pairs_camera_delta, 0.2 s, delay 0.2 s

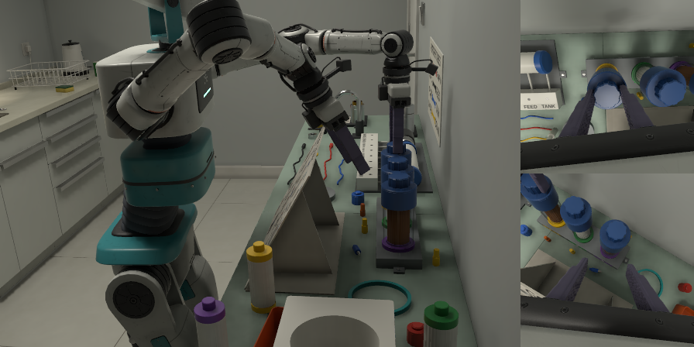R 208 -25 1242, 52 77 37, 21 31 -93, 72. L 351 -73 1473, 7 94 33, -7 33 -94, 48. Base. Camera 1444, -7 -94 -33

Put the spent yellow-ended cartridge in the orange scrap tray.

R: position x=+0 y=+0 z=+0 | L: position x=+0 y=+1 z=+0 rotation rx=-0.1 ry=-1.9 rz=-0.7 grip=-13 | base forward=+0 left=+0 turn_left=+0.0
